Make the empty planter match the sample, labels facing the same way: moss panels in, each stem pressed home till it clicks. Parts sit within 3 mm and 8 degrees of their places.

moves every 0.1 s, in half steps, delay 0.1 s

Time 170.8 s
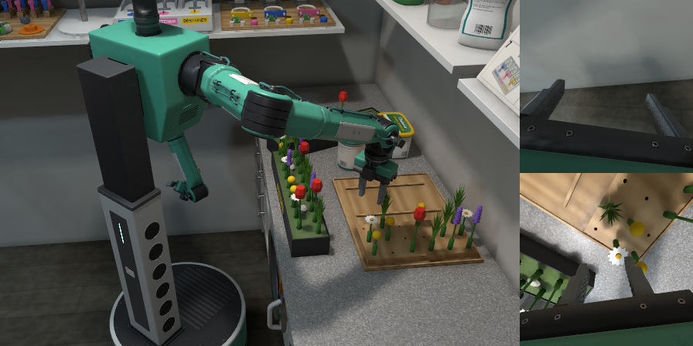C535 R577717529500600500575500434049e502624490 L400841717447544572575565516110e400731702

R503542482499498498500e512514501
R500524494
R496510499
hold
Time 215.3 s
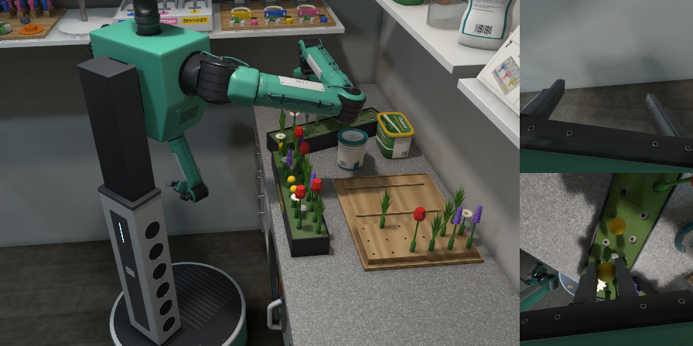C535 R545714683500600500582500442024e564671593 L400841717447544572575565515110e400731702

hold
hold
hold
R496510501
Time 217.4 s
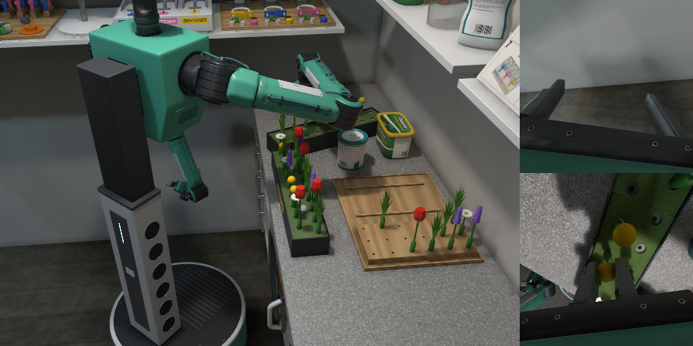C535 R544727683500600500582500442024e563677593 L400841717447544572575565515110e400731702

R496492501
hold
hold
R496492501500500500510
hold
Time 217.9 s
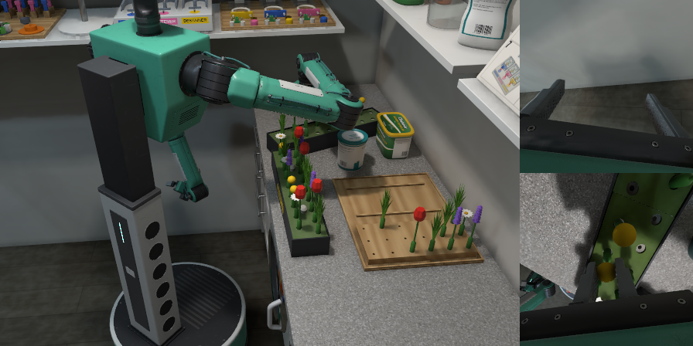C535 R544727683500600500582500442024e563677593 L400841717447544572575565516110e400731703

hold
hold
R498492499
R498478499
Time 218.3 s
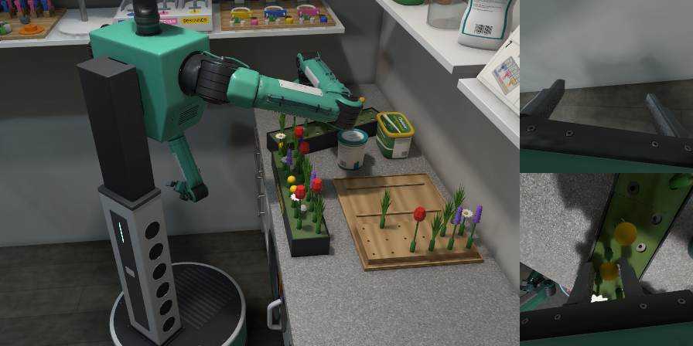C535 R544726683500600500582500442034e563677593 L400841717447544572575565516110e400731702

R499458498
R499436498
R503418490e510462501
R510406480
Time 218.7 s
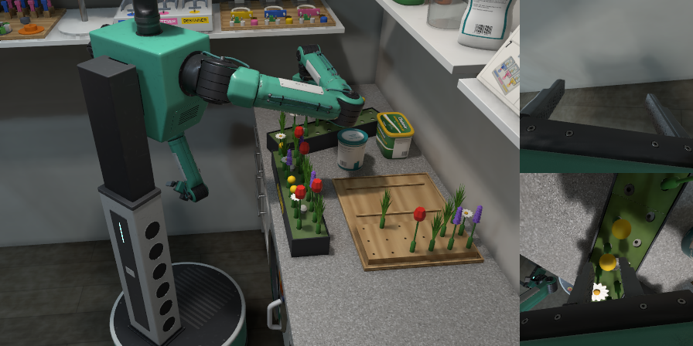C535 R544717683500600500582500442034e563673593 L400841717447544572575565516110e400731702

R522412461
R532428439
R544452421500502500500
R548478414
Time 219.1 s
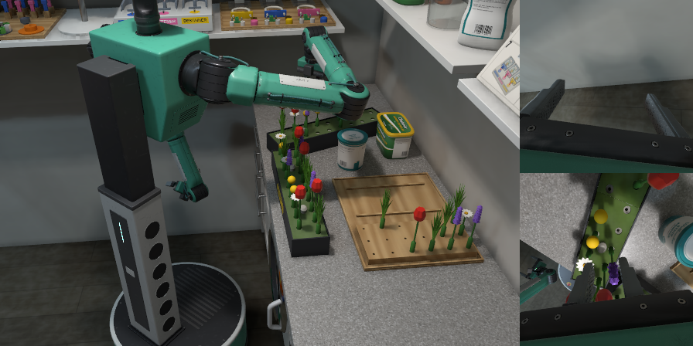C535 R549699675500600500582500442034e566665585 L400841717447544572575565515110e400731702

R552496409
R552502409498502499500
R549506410
R549508410500502500500
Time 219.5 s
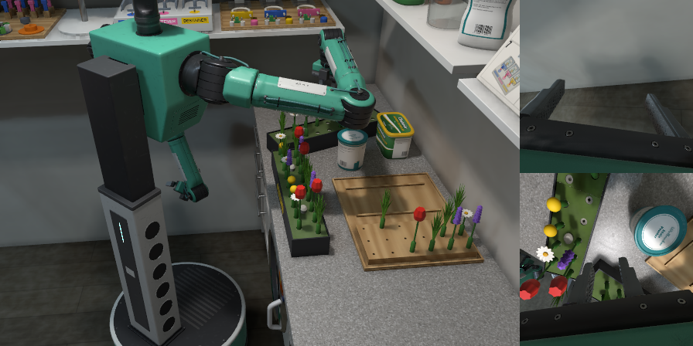C535 R561697655500600500581500441034e565661564 L400841717447544572575565516110e400731702

R552508407
R552506407500502500500
R550506408
R549508412
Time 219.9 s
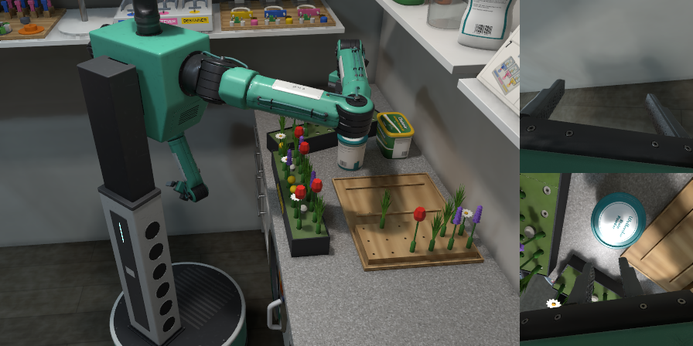C535 R572699637500600500580500440034e560655543 L400841717447544572575565516110e400731702

R551508411498502499500
R549506410
R550506408500502500500
R550506408501502498500
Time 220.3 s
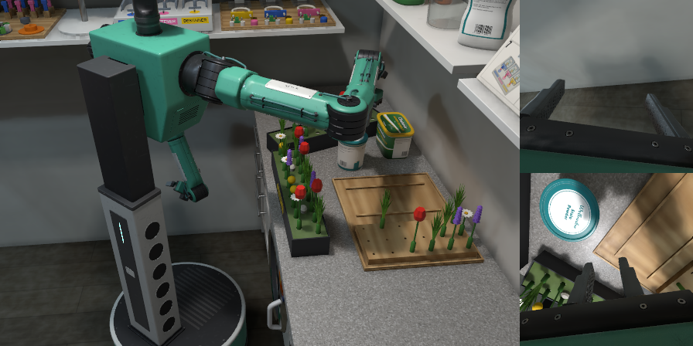C535 R585701615499600500579500439034e552648528 L400841717447544572575565516110e400731702

R550506408501502498515
R552506409
R551508411498502499500e477488470
R549508410
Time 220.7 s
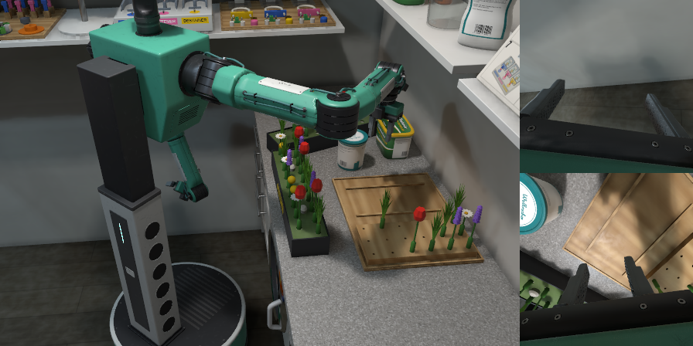C535 R597703594500600501579500438049e544641518 L400841717447544572575565516110e400731702

R552506409
R550506408500502500500
R549506410
R549506410
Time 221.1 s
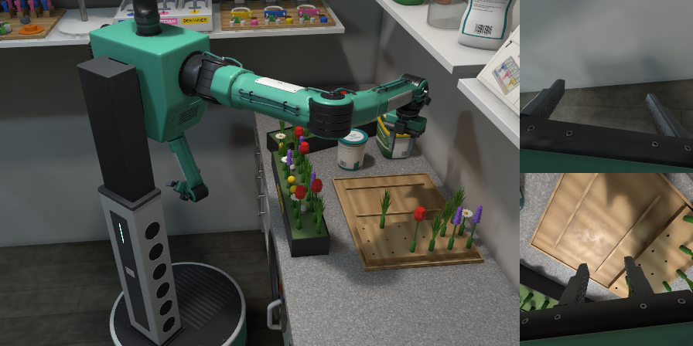C535 R609706574499600500578501437049e540638513 L400841717447544572575565516110e400731702

R550506408499502498500
R552506409
R549506410500502500500
R549508412500502500500
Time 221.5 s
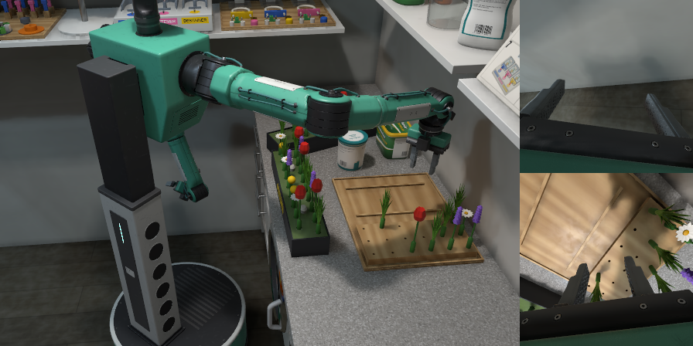C535 R621708554500600500577500436049e539637512 L400841717447544572575565516110e400731702

R545506417
R537504430
R528502448499502498500
R516500465
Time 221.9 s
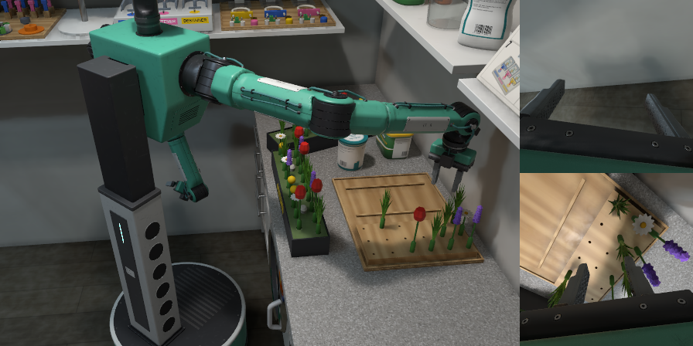C535 R631710535499600501577501436049e542639515 L400841717447544572575565516110e400731702

R507498483
R502498494
R498498499
hold
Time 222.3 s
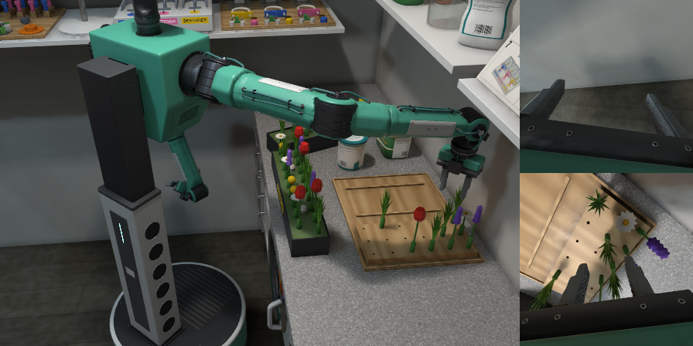C535 R634710530500600500576500435049e543641516 L400841717447544572575565516110e400731702

hold
R496510499
R496524499
R498536499
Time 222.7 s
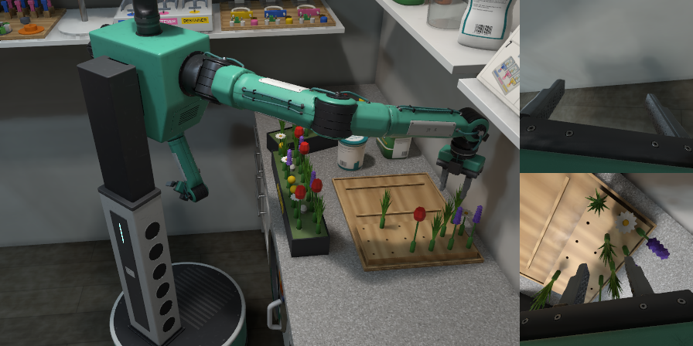C535 R634711530500600500576500435049e543641516 L400841717447544572575565516110e400731702

R499544498
R497546497
R497544497
R496534499
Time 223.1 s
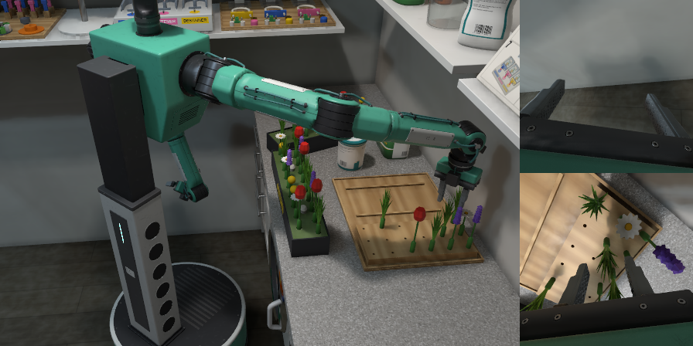C535 R634721530500600500576500435049e545642518 L400841717447544572575565516110e400731702

R496522499
R496508499500500500500
hold
hold
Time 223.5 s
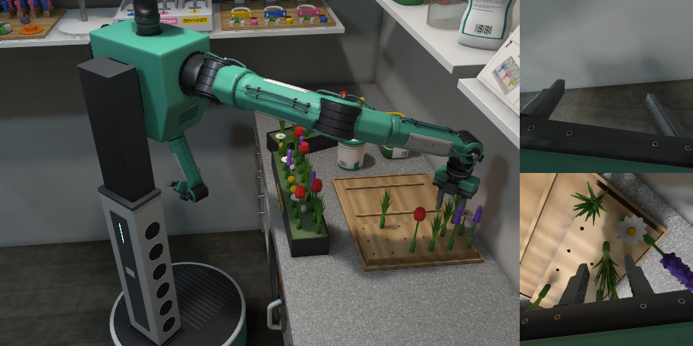C535 R634727530500600500576500435049e546644519 L400841717447544572575565515110e400731702

R496498499500500500460
R496498499500500500460
R498496501500500500460
R498496501500500500490
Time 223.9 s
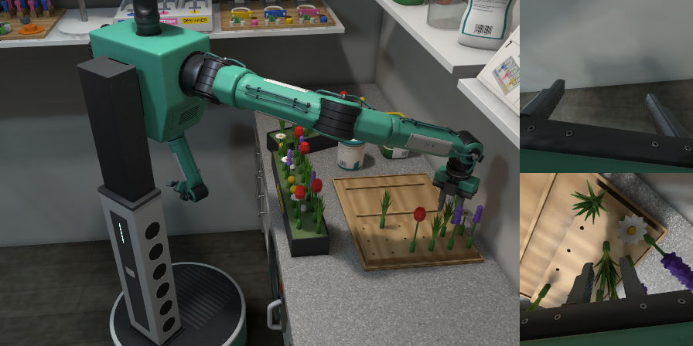C535 R634727530500600500576500435036e546644519 L400841717447544572575565516110e400731702

R496494499500500500490
R496484499500500500490
R498468501
R493448508
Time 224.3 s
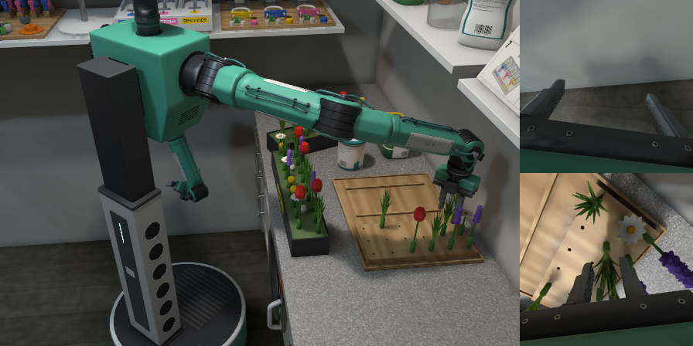C535 R634725530500600500576500435036e546644519 L400841717447544572575565516110e400731702

R486432521
R468440547500498500500
R453454574
R450464587e482496482
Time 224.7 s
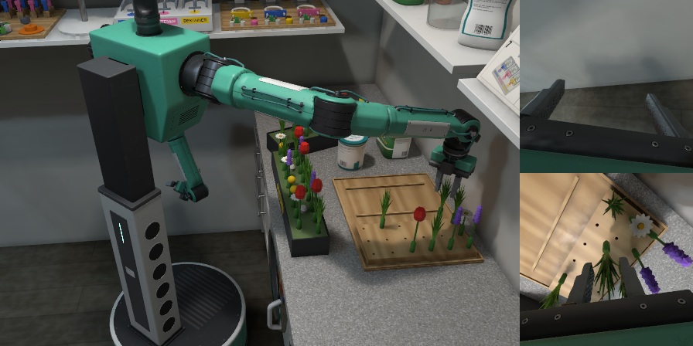C535 R630713538500600499577500436036e542640515 L400841717447544572575565516110e400731702

R448466591502498501500e487498488
R448468591
R445468588
R447468591500498500500
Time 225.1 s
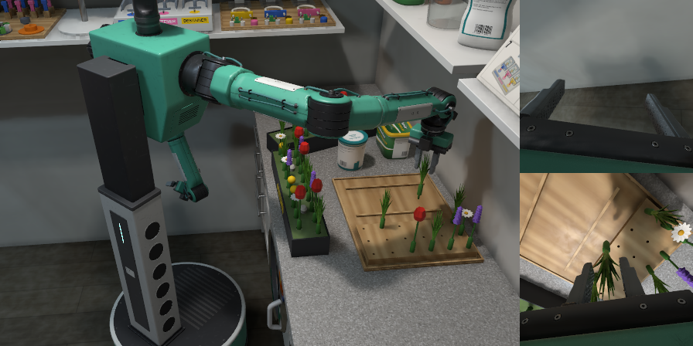C535 R619706557500600500577500436036e539638512 L400841717447544572575565516110e400731702

R447468591
R447468591502498501500
R448468587
R447466589499498502500
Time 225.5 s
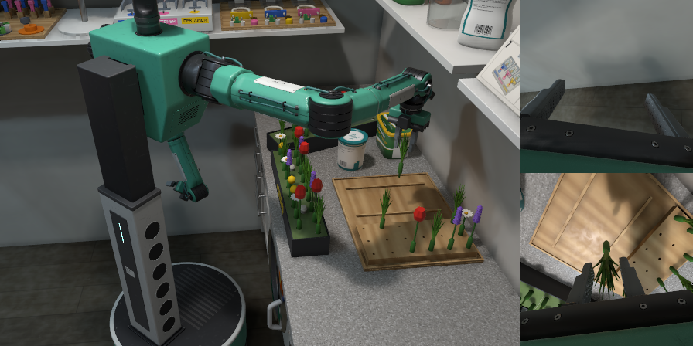C535 R609700575501600500578499437036e540638513 L400841717447544572575565516110e400731702

R447468589
R447468589502498501500
R447468589
R447468591500498500500
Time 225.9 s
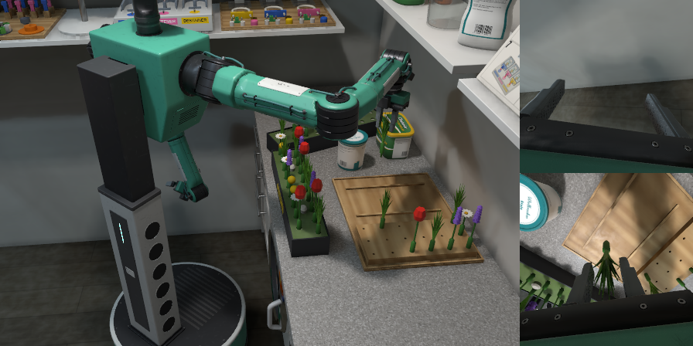C535 R597692597500600500579500438036e545642518 L400841717447544572575565516110e400731702

R447468591
R447470589
R447476589500498500500
R446482593e539522572
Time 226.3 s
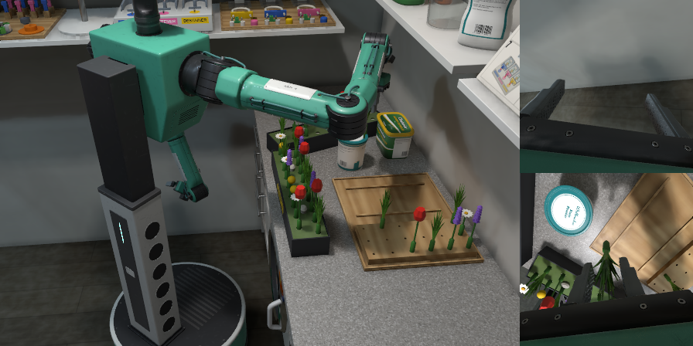C535 R586686617500600500579499439036e553648530 L400841717447544572575565516110e400731702

R446488593502498501500e537522581
R444494594e534526585
R444506592500498500500e529528586
R447512591500498500500e525526593
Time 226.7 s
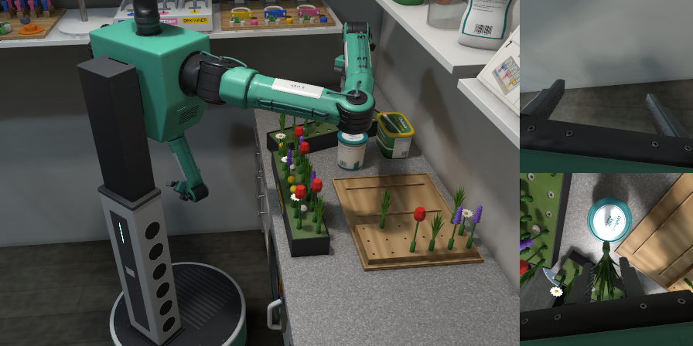C535 R574685638500600500580500440036e561654547 L400841717447544572575565515110e400731702

R448520591e520526589
R449528589502498501500
R450534587
R452544580500498500500
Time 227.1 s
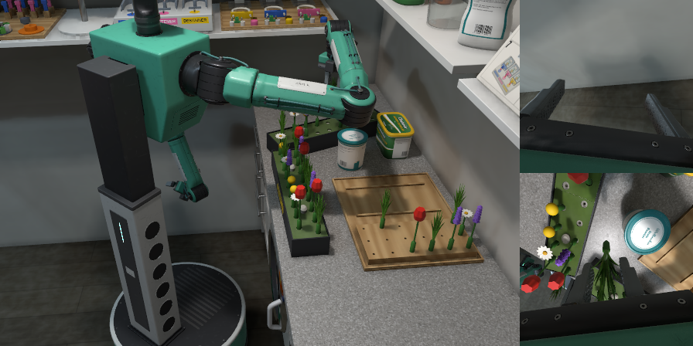C535 R563690658500600500581500441036e566660567 L400841717447544572575565515110e400731702

R458554573
R470560552
R480560527
R489544509
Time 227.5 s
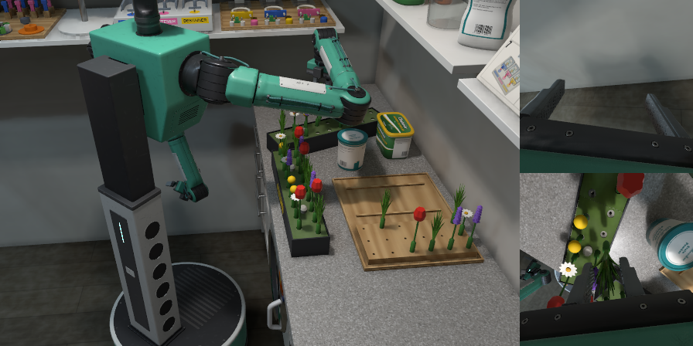C535 R556703672500600499581500442036e566667582 L400841717447545572575565515110e400731702

R495526503
R496510499
hold
hold
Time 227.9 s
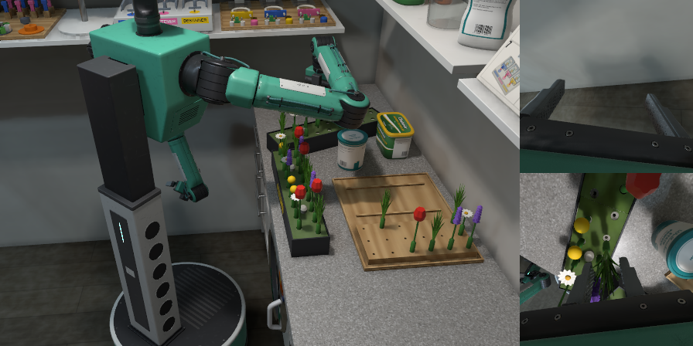C535 R555708673500600500581500442036e565670582 L400841717447544572575565516110e400731702

R498510499
R498522499
R496524499
R496518499
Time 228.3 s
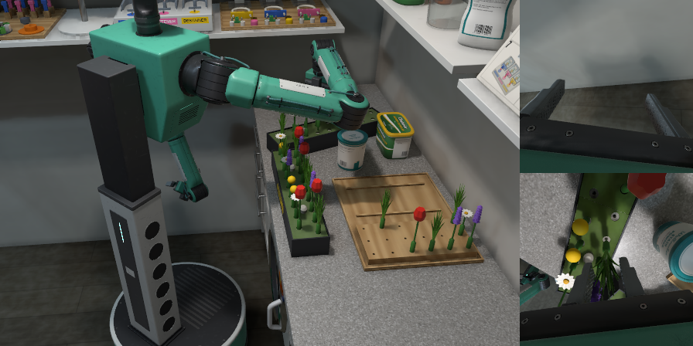C535 R556712673500600500581500442036e565671582 L400841717447544572575565516110e400731702

R496518501
R498518501
R498522499
R497526497
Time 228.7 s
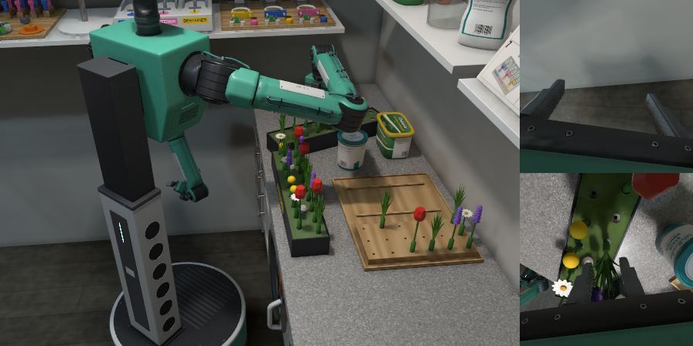C535 R556716673500600500581500442036e564673582 L400841717447544572575565516110e400731702

R496526499e498504499
R496522499
R496522499
hold
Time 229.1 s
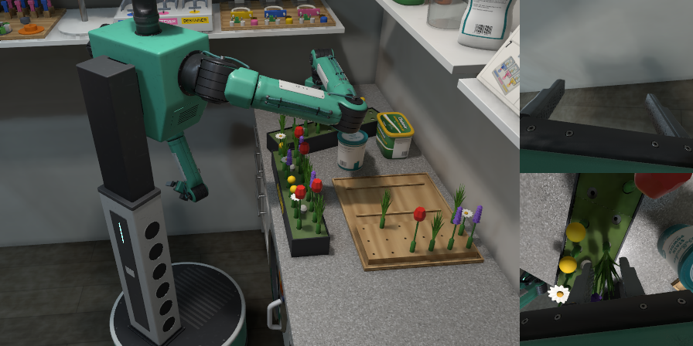C535 R556719673500600501581500442036e564673581 L400840717447544572575564516110e400731702

hold
R496514499
R496504499
R496498499
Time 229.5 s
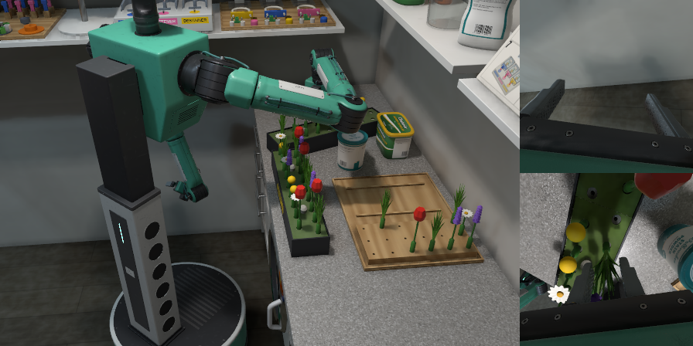C535 R556719673500600500581500442036e564673581 L400841717447544572575565515110e400731702

R496492499
hold
hold
R496492499500498500511
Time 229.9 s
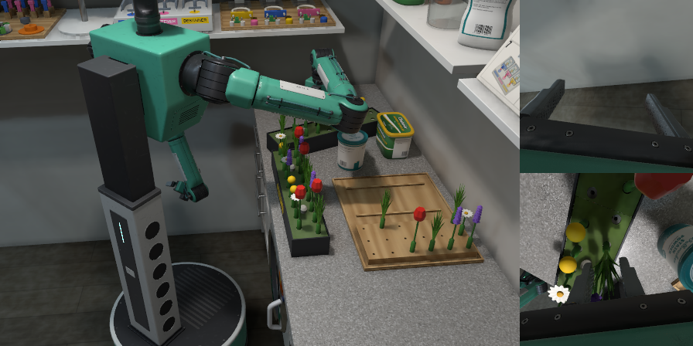C535 R556719673500600500581500442036e564673581 L400841717447544572575565515110e400731702

hold
hold
hold
R498492501
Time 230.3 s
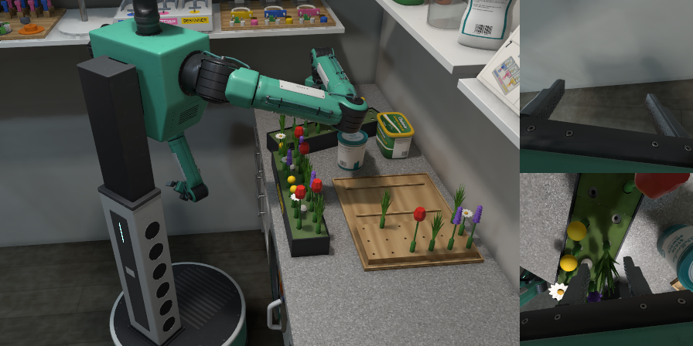C535 R555718673500600500582500443047e564673581 L400841717447544572575565516110e400731702

R498478501
R498458499
R496436499
R505424489501502498500
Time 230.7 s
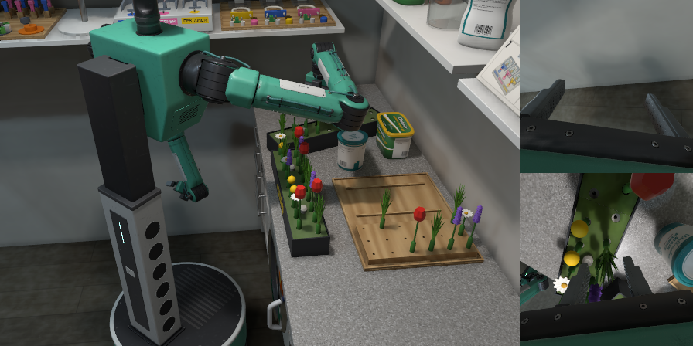C535 R556714673500600500582500443047e565671582 L400841717447544572575565516110e400731702

R519428470
R534450447502504499500
R550482427503506497500
R558502417503506497500
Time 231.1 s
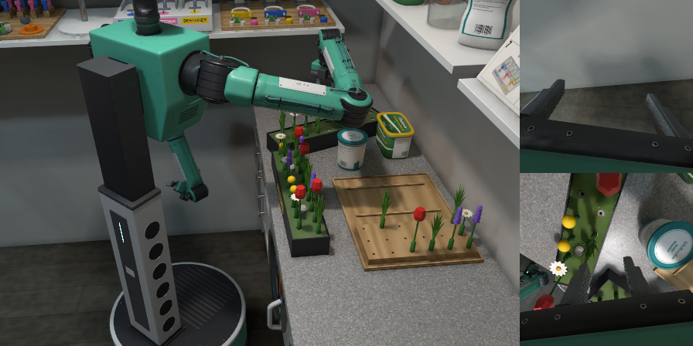C535 R562700665501600502580500440047e566666576 L400841717447544572575565515110e400731702

R560506415503508497500
R558506415503508497500e484470410
R558504415503506497500
R558504415504506495500
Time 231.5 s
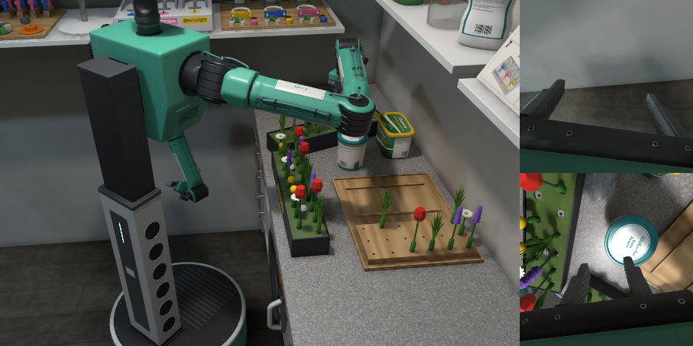C535 R576701646504600504577500436047e563660555 L400841717447544572575565516110e400731702

R560504415506506495500
R560504415505506497500
R558504417503508497500
R558504415503508497500
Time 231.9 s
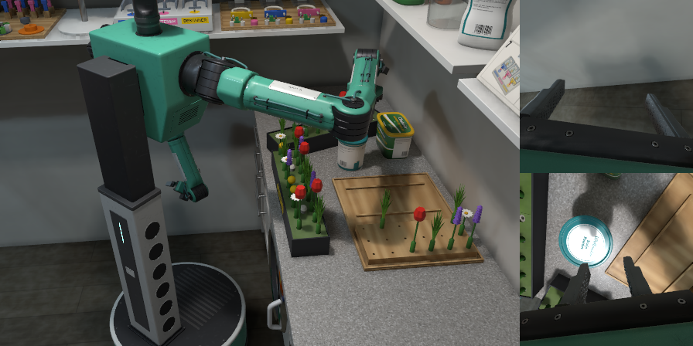C535 R589703627506600507574500433047e557654537 L400841717447544572575565516110e400731702

R558504415503506497500
R561506413504506495500
R558504415504508495500
R558504415504508495503
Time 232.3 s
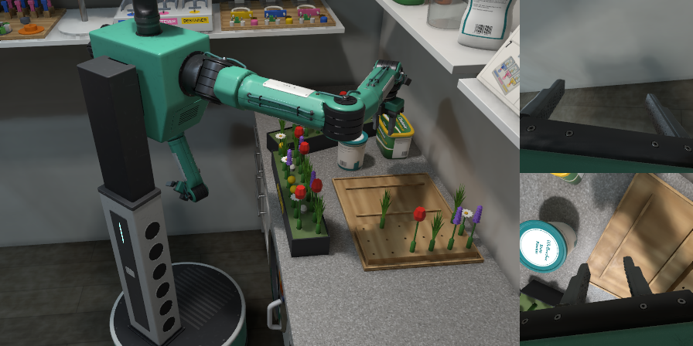C535 R603705608509599510570500429047e550647525 L400841717447544572575565516110e400731702

R560504415504506495500
R558504415502506494500
R558504415502508494500
R558504417504508495500
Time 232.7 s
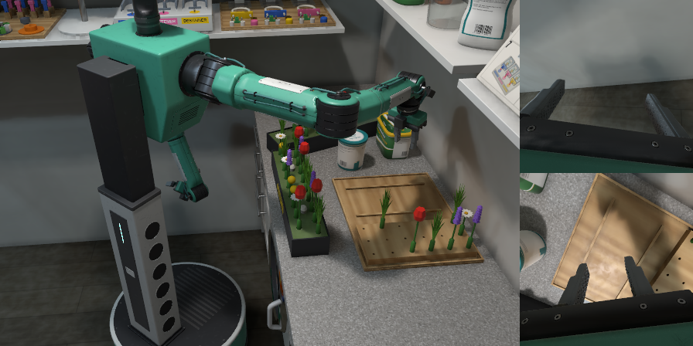C535 R617706589514598512566500425050e545641518 L400841717447544572575565516110e400731702

R558504417503506497500
R560504415503506497500
R560504415504506495500
R558504415502508494500
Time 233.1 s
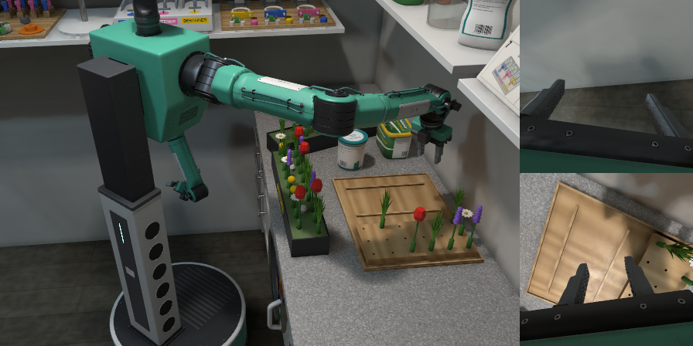C535 R629708573516598513563500422050e543639516 L400841717447544572575565516110e400731702

R556504416502508494500
R553504424504506495500
R546502434503506497500
R533500449501504496500
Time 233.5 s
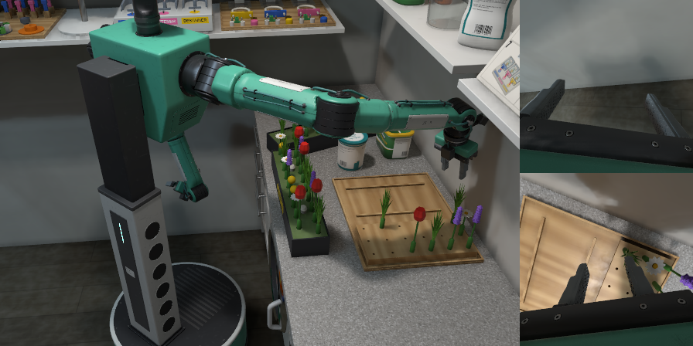C535 R644709552520597515558501419050e544640517 L400841717447544572575565516110e400731702

R519500470
R507498483499502498500
hold
hold
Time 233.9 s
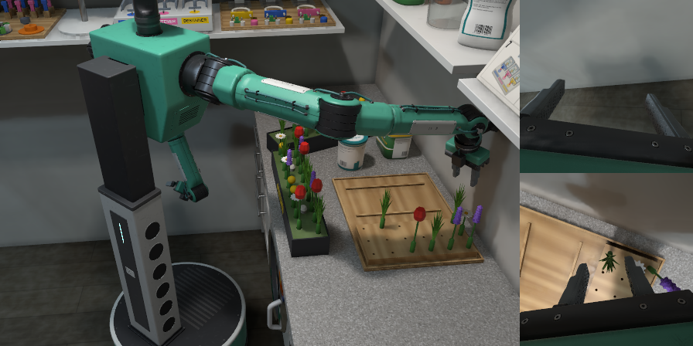C535 R649710546522596515557500418050e546643519 L400841717447544572575565516110e400731702

hold
R498510499
R496524499
R496536499
R496544499
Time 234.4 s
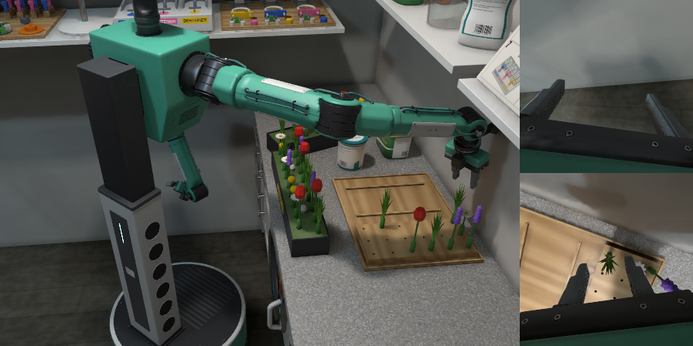C535 R649713546522596515557500418050e546643520 L400841717447544572575565516110e400731702

R494548498
R495544496
R496534499
R496522499
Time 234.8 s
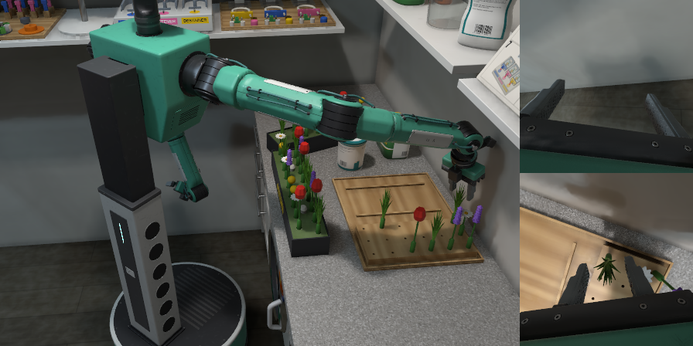C535 R648723546522596515557500418050e548645522 L400841717447544572575565515110e400731702

R496510499
hold
hold
R496496501500500500460
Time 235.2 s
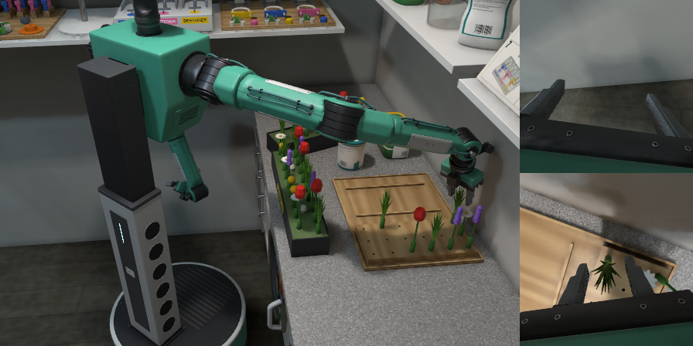C535 R648727546522596515557500418050e548646522 L400841717447544572575565516110e400731702

R496496501500500500460
R496496499501500498460
R496496499501500498490
R496494499500500500490
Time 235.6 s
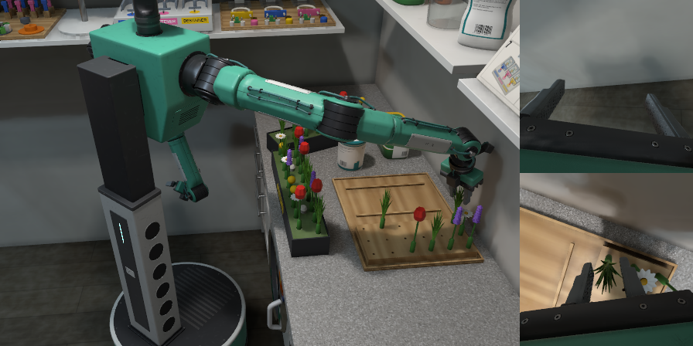C535 R648727546522596515557500418037e548646522 L400841717447544572575565516110e400731702

R498482501500500500490
R498468501
R493448508
R485434523500498500500
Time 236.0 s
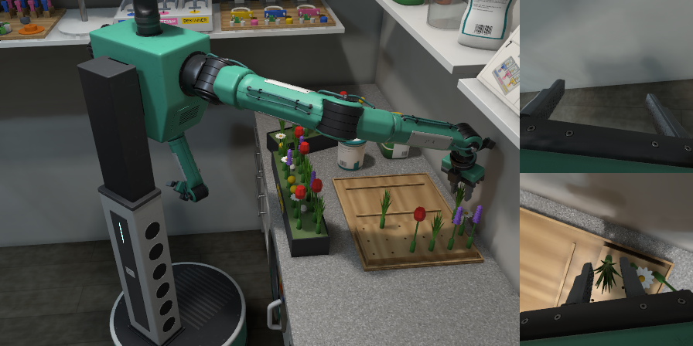C535 R648722546522596515557500418037e548645521 L400841717447544572575565516110e400731702

R473438550500494500500
R462454581502490501500
R456466593500488500500e498502493
R455470597500488500500
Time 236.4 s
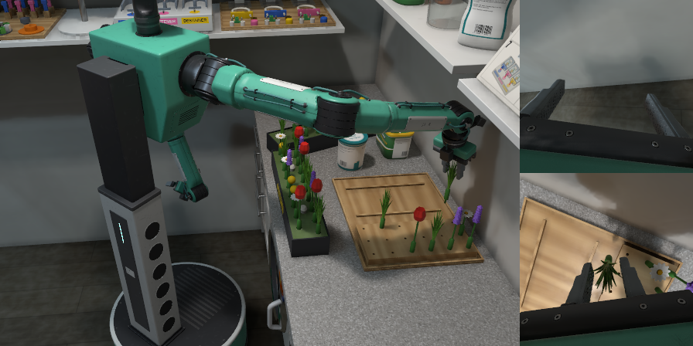C535 R642711559522596516561499421037e545641518 L400841717447544572575565516110e400731702

R456468595502490501500
R454470593501490502500
R454468595499488502500
R454468595500488500500
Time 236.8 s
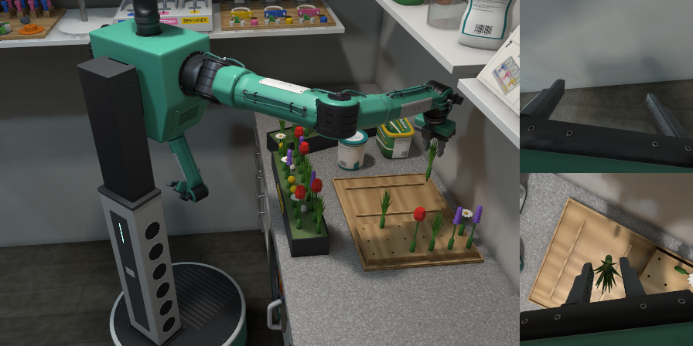C535 R633705580520596518567500426037e545642518 L400841717447544572575565516110e400731702

R454468595500488500500
R454470595502488501500
R454468595502490501500
R454468595500490500500
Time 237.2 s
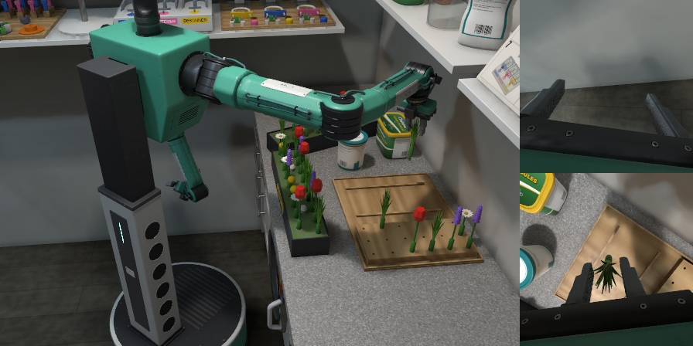C535 R623698601518596520574500432037e548645523 L400841717447544572575565516110e400731702

R456470595500488500500
R456472595500488500500
R455476597500490500500e531524557
R459480598502490501500e532520563
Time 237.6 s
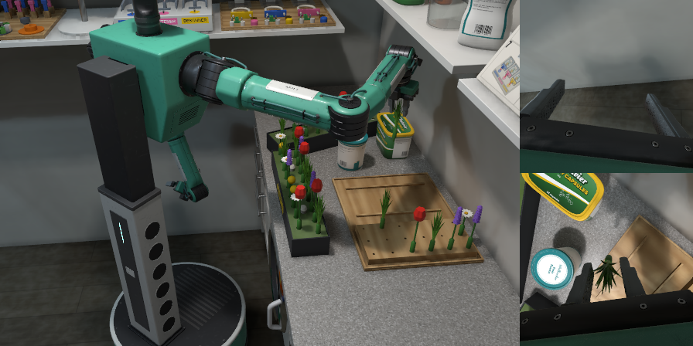C535 R615693620517596520579500438037e555651532 L400841717447544572575565516110e400731702

R461484599502488501500
R460488601500488500500
R462494601500490500500
R466498603501490498500
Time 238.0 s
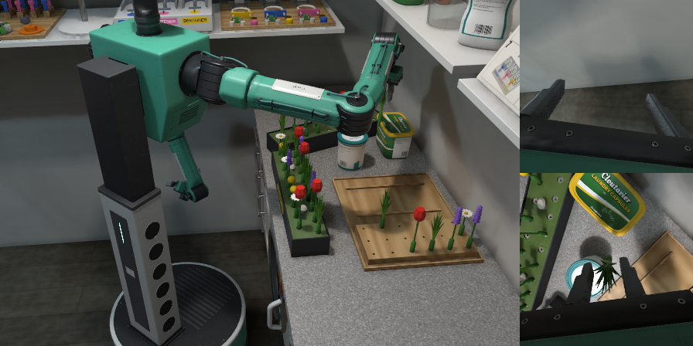C535 R607690642514596522584500445037e561655547 L400841717447544572575565516110e400731702

R468502603501488498500
R468506603500488500500
R472512604502488501500e512514595
R474516603502490501500
